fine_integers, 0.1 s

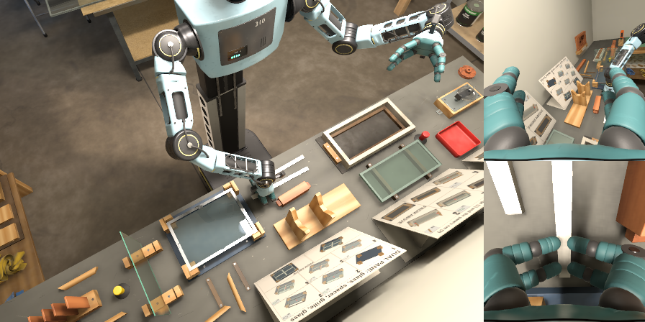R 431 -112 -3, -1 0 -100, 100 -4 -1, 6, tips 19 -12 108, 19 11 108, -19 11 108, -19 -11 108. L 467 362 494, 47 -88 -7, -87 -44 -23, 112, tips 19 66 131, 19 -66 131, -19 -66 131, -19 66 131. Base. Camera 758 -395 1210, -37 21 -90, 51 86 0
43064,-11230,-288,-22650,-21698,64,627,1858,-1152,10786,1857,1095,10757,-1857,1128,10757,-1857,-1121,10763,46693,36209,49447,15481,-11995,16633,11170,1857,6612,13103,1857,-6614,13101,-1857,-6614,13101,-1857,6616,13100,0,0,0

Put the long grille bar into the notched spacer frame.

43064,-11236,806,-22657,-21687,78,0,1859,-903,10701,1857,699,10538,-1857,684,10488,-1857,-569,10462,46723,36207,49442,15490,-12003,16626,11170,1857,6612,13103,1857,-6616,13100,-1857,-6616,13100,-1857,6616,13100,-4,-17,-1
